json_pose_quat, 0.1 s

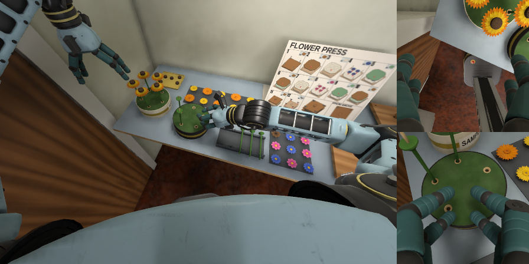R 444 -81 111, 53 58 -62, 67 -73 -11, 18, tips 19 -17 131, 19 17 132, -19 17 131, -19 -17 131. L 530 232 280, 0 0 -100, 0 -100 0, 112, tips 19 66 131, 19 -66 131, -19 -66 131, -19 66 131. Base. Camera 120 -10 550, 50 -7 -86, -14 -99 0
{"right": {"position": [0.444, -0.081, 0.111], "rotation": [0.204, -0.848, -0.303, -0.383], "gripper": 0.018, "thumb": [0.019, -0.017, 0.131], "index": [0.019, 0.017, 0.132], "middle": [-0.019, 0.017, 0.131], "ring": [-0.019, -0.017, 0.131]}, "left": {"position": [0.530, 0.232, 0.280], "rotation": [0.000, -1.000, 0.000, 0.001], "gripper": 0.112, "thumb": [0.019, 0.066, 0.131], "index": [0.019, -0.066, 0.131], "middle": [-0.019, -0.066, 0.131], "ring": [-0.019, 0.066, 0.131]}, "base": [0.000, 0.000, 0.000]}

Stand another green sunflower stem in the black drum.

{"right": {"position": [0.443, -0.098, 0.113], "rotation": [0.138, -0.901, -0.259, -0.318]}, "left": {"position": [0.530, 0.233, 0.280]}}
